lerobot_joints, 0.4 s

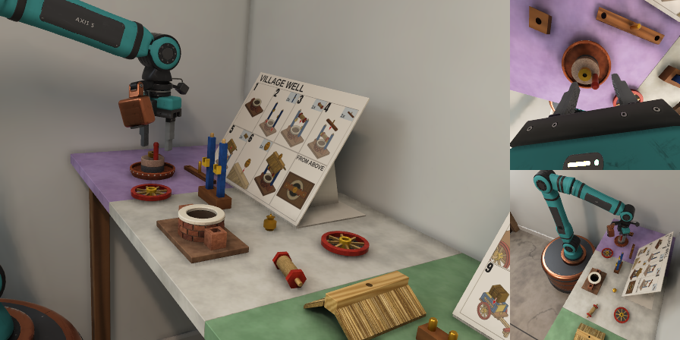R joints 1 -14 121 0 73 152, 503 -6 86, 0 0 -100, 46 -89 0, 60. Camera -79 -1075 396, 62 73 -29, 77 -63 8
{"j1.pos": 0.6, "j2.pos": -13.7, "j3.pos": 120.8, "j4.pos": -0.2, "j5.pos": 73.0, "j6.pos": 152.2, "grip.pos": 54}

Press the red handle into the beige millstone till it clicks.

{"j1.pos": -2.4, "j2.pos": -13.3, "j3.pos": 113.8, "j4.pos": -0.2, "j5.pos": 79.6, "j6.pos": 155.2, "grip.pos": 54}
